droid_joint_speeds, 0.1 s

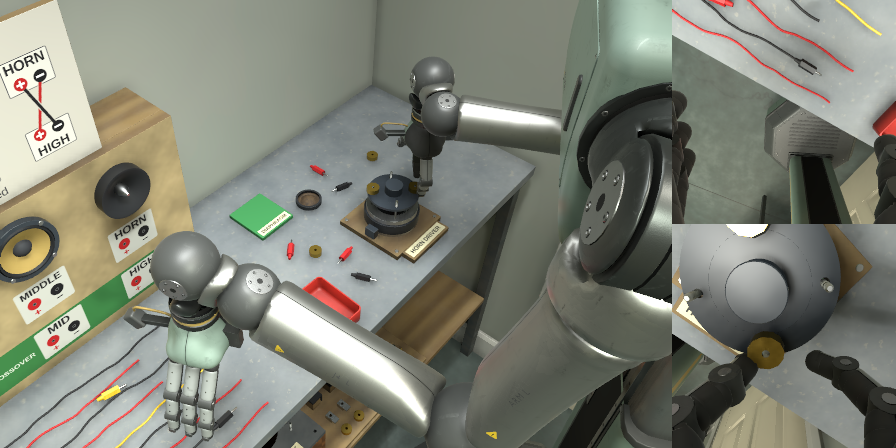R joints -19 12 4 114 66 -104 5, 302 -381 109, -1 0 -100, 33 -94 -1, 33, tips 0 -28 146, 23 103 129, 0 23 146, -23 103 129. L joints 10 3 -10 103 11 -113 90, 499 194 202, 0 0 -100, 0 -100 0, 126, tips 0 76 145, 23 -74 147, 0 -74 147, -23 -74 147. Torso joints 924. Base. Camera 226 616 1001, 17 -67 -72, -97 -25 1

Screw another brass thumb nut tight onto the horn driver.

[-0.08, 0.04, -0.20, 0.13, -0.01, 0.02, 0.24, 0.76, 0.000, 0.000, 0.000, 0.000, 0.000, 0.000, 0.000, 0.000, 0.000, 0.000, 0.000, 0.000, -0.03, 0.01, -0.01, 0.06, 0.00, -0.01, 0.01, 0.00, 0.000, 0.000, 0.000, 0.000, 0.000, 0.000, 0.000, 0.000, 0.000, 0.000, 0.000, 0.000, 0.000, 0.000, 0.000, 0.00]
